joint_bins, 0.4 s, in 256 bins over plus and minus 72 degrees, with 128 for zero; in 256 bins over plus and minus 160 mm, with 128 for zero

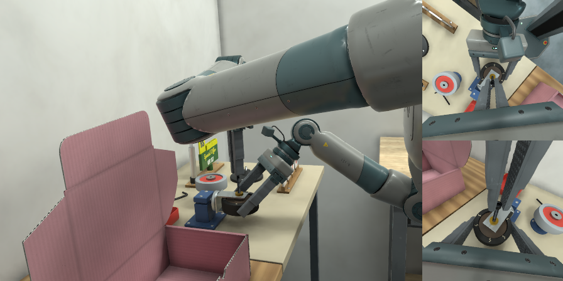R joints -6 13 6 132 -145 82 -20, 516 -229 63, 63 37 -68, 50 -87 0, 99. L joints 75 -14 -81 76 -108 98 131, 515 -230 160, 0 0 -100, -69 73 0, 12. Torso joints 869. Base. Camera 170 715 494, 39 -89 -24, -92 -38 -8

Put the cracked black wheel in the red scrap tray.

122 135 140 129 141 126 124 177 128 128 128 128 128 128 128 0 127 128 128 128
